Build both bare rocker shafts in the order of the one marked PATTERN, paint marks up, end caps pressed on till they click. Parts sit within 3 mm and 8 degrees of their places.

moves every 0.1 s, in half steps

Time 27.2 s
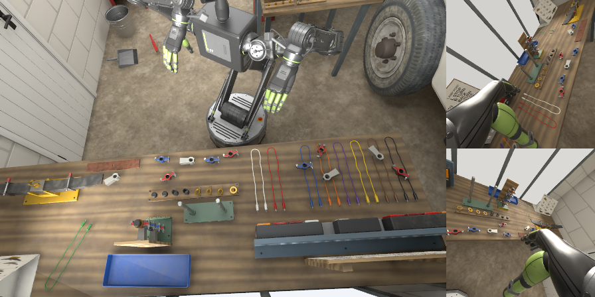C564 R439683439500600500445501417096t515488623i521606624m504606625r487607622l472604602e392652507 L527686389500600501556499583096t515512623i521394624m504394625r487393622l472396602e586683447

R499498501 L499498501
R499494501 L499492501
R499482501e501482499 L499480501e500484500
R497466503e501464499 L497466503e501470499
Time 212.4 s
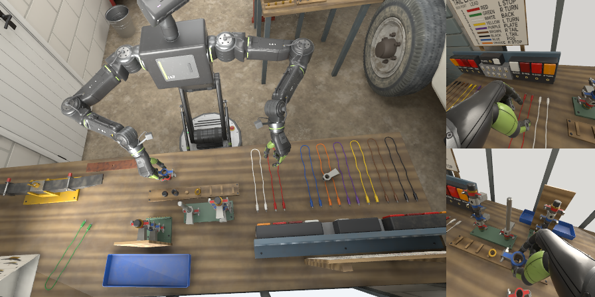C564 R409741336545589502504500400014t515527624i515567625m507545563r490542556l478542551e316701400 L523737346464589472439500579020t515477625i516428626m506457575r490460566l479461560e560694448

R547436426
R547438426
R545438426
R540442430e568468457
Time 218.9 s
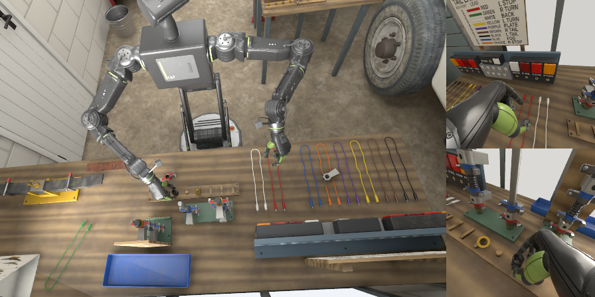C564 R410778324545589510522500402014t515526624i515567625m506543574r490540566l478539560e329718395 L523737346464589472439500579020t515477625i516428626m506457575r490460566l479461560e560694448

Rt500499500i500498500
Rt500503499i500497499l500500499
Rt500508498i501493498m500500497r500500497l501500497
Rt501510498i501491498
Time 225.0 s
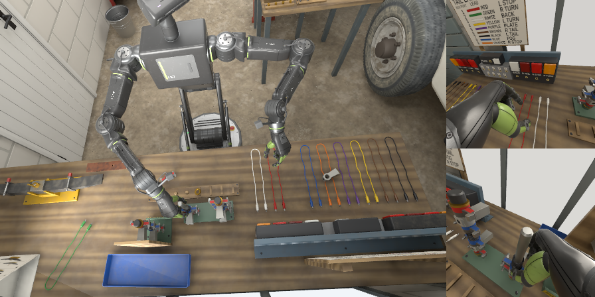C564 R432752301544589510522500402021t515522624i515572626m507544574r490541564l478539559e356706380 L523737346464589472439500579020t515477625i516428626m506457575r490460566l479461560e560693448

Rr500499501l501500501
R494492503r500499501
R493480501
R482470499r500500501
R465464496
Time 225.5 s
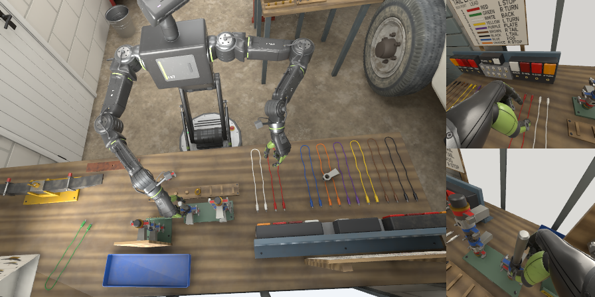C564 R431749301544589510522500402021t515522624i515572626m507544574r490540566l479539559e355705380 L523737346464589472439500579020t515477625i516428626m506457575r490460566l479461560e560693448

R448460496500508500500t500493500i500507500
R436460505497522497500
R429468515494532497500e427474520
R427472523494536497500e425478528
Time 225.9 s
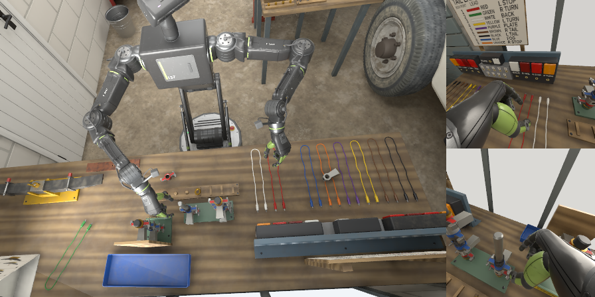C564 R418741300546589501508498400031t515515624i515578626m507544574r490541566l479539559e342700383 L523737346464589472439500579020t515477625i516428626m506457575r490460566l479461560e560694449

R428478530496536496500i500501500e434492530
R431486536496538496500e439498533
R432496540496538496500e444502534
R434502544496536496500e448508536
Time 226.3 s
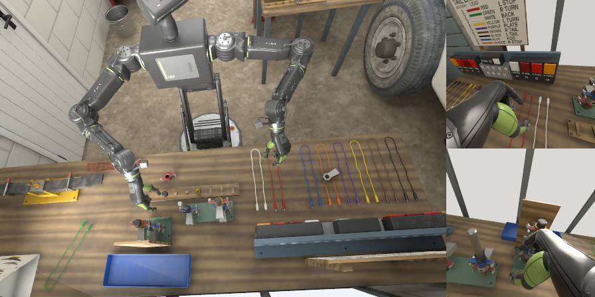C564 R402738307546587485479494402032t515515624i515579626m507544574r490541566l479539559e327699391 L523737346464589473439500579020t515477625i516428626m506457575r490460566l479461560e560693449

R435506549497536497500e452510537
R437508553497538497500e459512536
R437510553496538496500e459510539
R438516551496536496500e464508537
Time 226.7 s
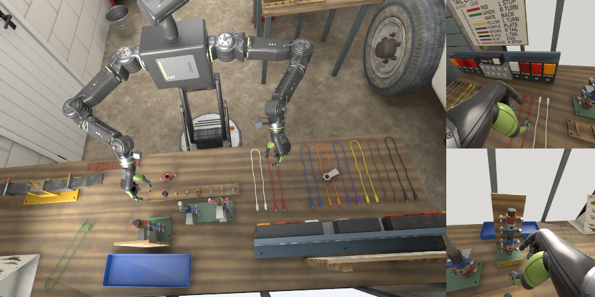C564 R388740317542585469452492413032t515515624i515579626m507544574r490541566l479539559e317702400 L523737346464589472439500579020t515477625i516428626m506457575r490460566l479461560e560694448

R438520551496536496500
R438522554497538497500
R438524554497538497500
R438526551497538497500
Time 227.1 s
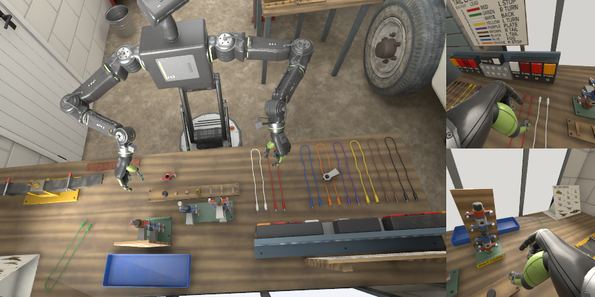C564 R374745328534583455429491430032t515515624i515579626m507544574r490541566l479539559e310704408 L523737346464589472439500579020t515477625i516428626m506457575r490460566l479461560e560694448

R438528549497536497500
R438528549496536499500
R438530546494538497500
R438530543496538496500
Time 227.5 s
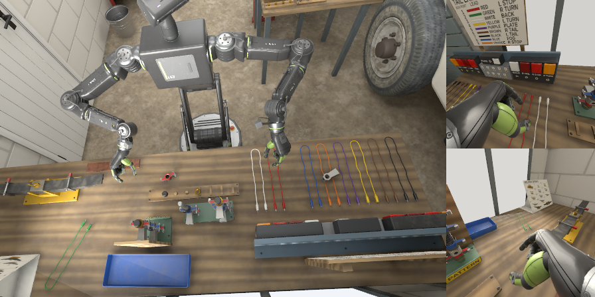C564 R360751338521580444412490453032t515515624i515579626m507544574r490541566l479539559e306707415 L523737346464589472439500579020t515477625i516428626m506457575r490460566l479461560e560694448

R437530542497538497500e489506520
R438530537497536497500e493504516
R435530535496536499500e493504516
R432530532494538497500
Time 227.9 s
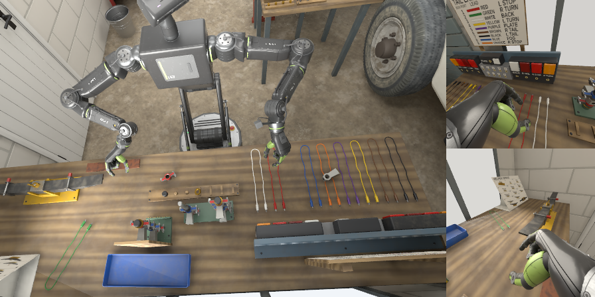C564 R346758346506578438402492480032t515515624i515579626m507544574r490541566l479539559e304709419 L523737346464589472439500579020t515477625i516428626m506457575r490460566l479461560e560694448

R434530527496538496500
R435528523497538497500
R432528520496538499500
R432528518494536497500
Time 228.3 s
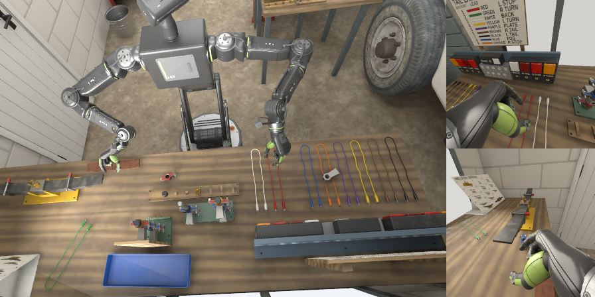C564 R330765351490576436401494509032t515515624i515579626m507544574r490541566l479539559e303710423 L523737346464589472439500579020t515477625i516428626m506457575r490460566l479461560e560694448

R432526512494536497500e499530521
R428526508494538497500e504548527
R428526505497538497500e507550524
R428522499496536496500e510544518
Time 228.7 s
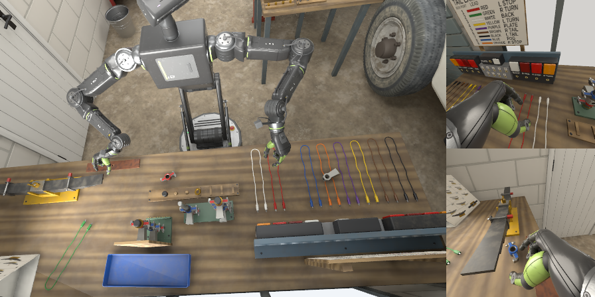C564 R314771352474574438407497536032t515515624i515579626m507544574r490541566l479539559e303718427 L523737346464589472439500579020t515477625i516428626m506457575r490460566l479461560e560694448

R435520498496532499500e511536508
R449516498496526499500e513526501
R467510499497518500500e510518499
R486502500
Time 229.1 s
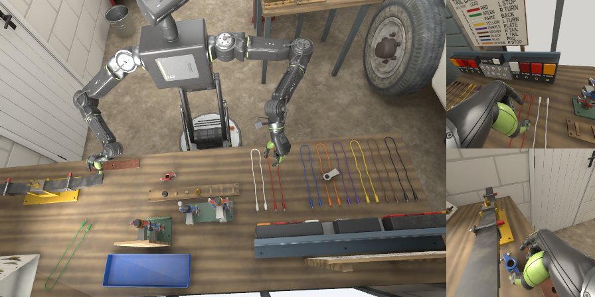C564 R302775352463573443416500554032t515515624i515579626m507544574r490541566l479539559e306724429 L523737346464589472439500579020t515477625i516428626m506457575r490460566l479461560e560693448

R497498503500502500500
hold
hold
hold
R500498500
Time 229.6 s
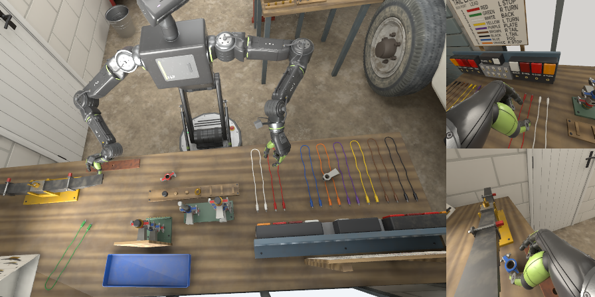C564 R302775352462573443417500555032t515515624i515579626m507544574r490541566l479539559e306725429 L523737346464589472439500579020t515477625i516428626m506457575r490460566l479461560e560694448

R501498499
R501498499
hold
hold
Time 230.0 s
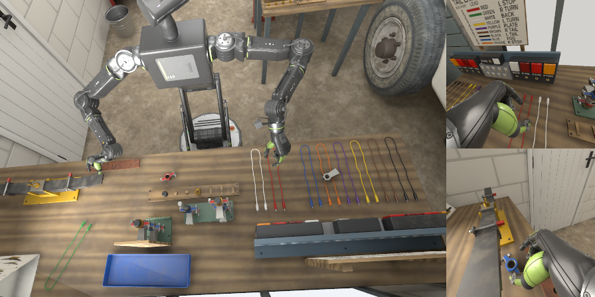C564 R302775351462573443417500555032t515515624i515579626m507544574r490541566l479539559e306725428 L523737346464589472439500579020t515477625i516428626m506457575r490460566l479461560e560694448

R491520489500502500500t500504500i500496500e514524497
R484542479t500505500i500495500e527544496
R484546482500502500500t500503500i500496500e528544497
R489536486t500505499i500495499r500500499e524536498
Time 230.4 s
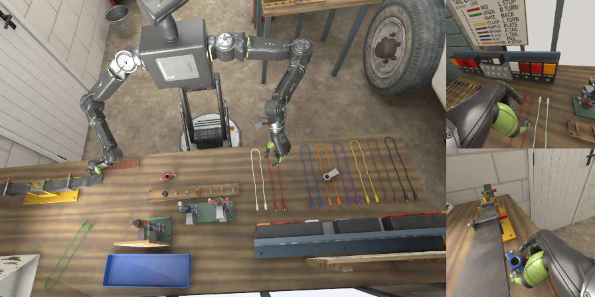C564 R299782348462574444417500556026t515518624i515575626m507544574r490541566l479539559e310732428 L523737346464589472439500579020t515477625i516428626m506457575r490460566l479461560e560694448

R491522492t500504500i500495500r500499500e518526501
R494512497i500495500e511518503
Rt500503500i500496500r500500501
Rt500503500i500495500
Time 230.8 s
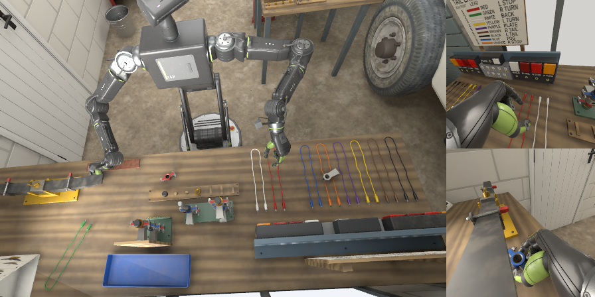C564 R298786346462573444417500556019t515522624i515570625m507544574r490540566l479539559e313736428 L523737346464589472439500579020t515477625i516428626m506457575r490460566l479461560e560694448

Rt500504500i500495500
Ri500495500
Rt500501500i500497499
Rt501507499i501491498m500500499r500500498l500500499
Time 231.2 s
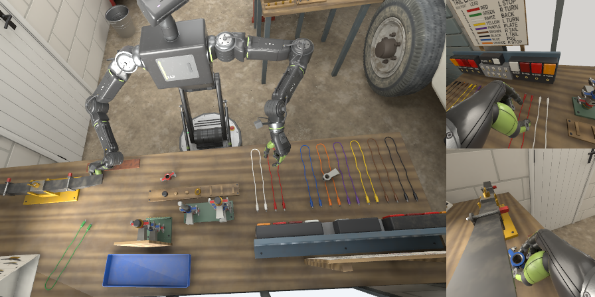C564 R298786346462573444417500556016t515524624i515567626m507544574r490540566l479539559e313736428 L523737346464589472439500579020t515477625i516428626m506457575r490460566l479461560e560694448

R501496501t501514497i502486496m500500497r500500497l500500497
R506486506t501517496i502483495r500500497e500504508
R509474511500496500500t501517495m500500497r500500497l501500497e497506517
R517460520500486500500t502518495i503483495m500500497r500500497e486502534
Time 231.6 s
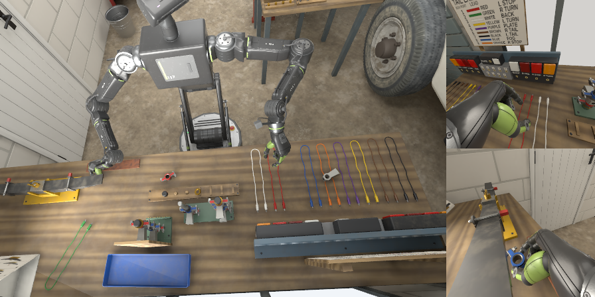C564 R300782348463574443416500554014t515525624i515565625m507544571r490540563l479539556e313736430 L523737346464589472439500579020t515477625i516428626m506457575r490460566l479461560e560694448

R526448525500476500500i503483495m500500497r500500497l501501498e479496547
R533448527500470500500m500500497r500500497l500500498e476488550
R540456525500466500500
R547468521500464500500m500500497r500501497l500500498
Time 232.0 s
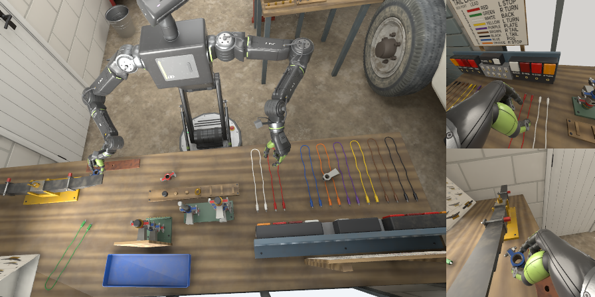C564 R308772353478573436405500533014t515526624i516566625m507544567r490540559l479539554e307733440 L523737346464589472439500579020t515477625i516428626m506457575r490460566l479461560e560693448

R551478517500464500500
R554488514500464500500m500500497
R557494514499464499500r499501498l500501499
R559500511499464499500
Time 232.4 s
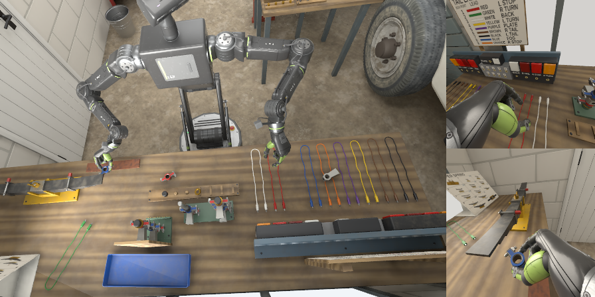C564 R321770355496573432400500506014t515526624i515566625m507544564r490541557l479540552e303727445 L523737346464589473439500579020t515477625i516428626m506457575r490460566l479461560e560693448

R561504507500464500500m500501498l500501499
R562508505500464500500e493490504
R567512504500464500500r500502499l500501499e496494501
R568516502500464500500
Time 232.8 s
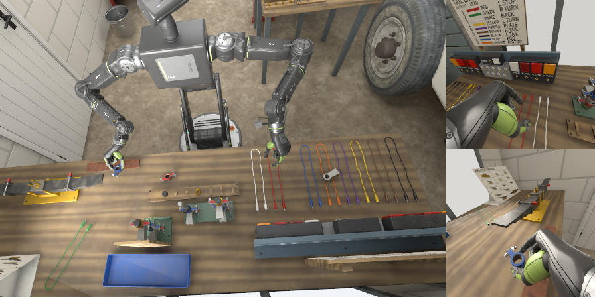C564 R336773356514573434402500479015t515526624i515566625m507545562r490543556l478541551e301726446 L523737346464589472439500579020t515477625i516428626m506457575r490460566l479461560e560694448

R568518499500464500500
R569520498501464499500
R569520495500464497500
R571520494499464499500
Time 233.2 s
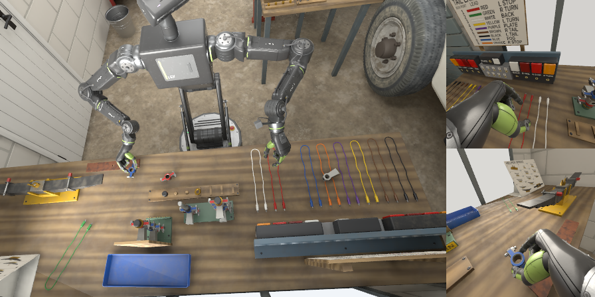C564 R353778355532573440412500453015t515526624i515566625m507545562r490543556l478542550e303730446 L523737346464589472439500579020t515477625i516428626m506457575r490460566l479461560e560694448

R569522495500464500500
R565520494500468500500e511516486
R559520494500472500500
R537520497500482500500
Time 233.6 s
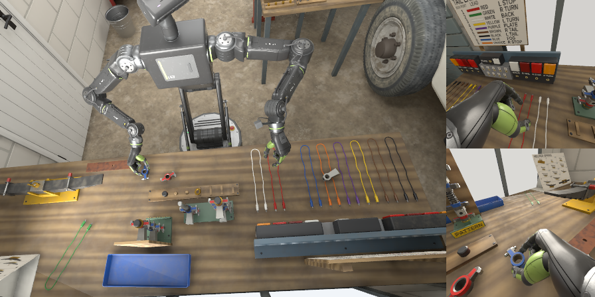C564 R367783354545573449425500434015t515526624i515566625m507545562r490543556l478542550e307734444 L523737346464589472439500579020t515477625i516428626m506457575r490460566l479461560e560694448

R516522501500492500500t502513497i502487496
R503516503t501505499i501495499
R500506503t500499500i500501500
Rt499497500i500503500
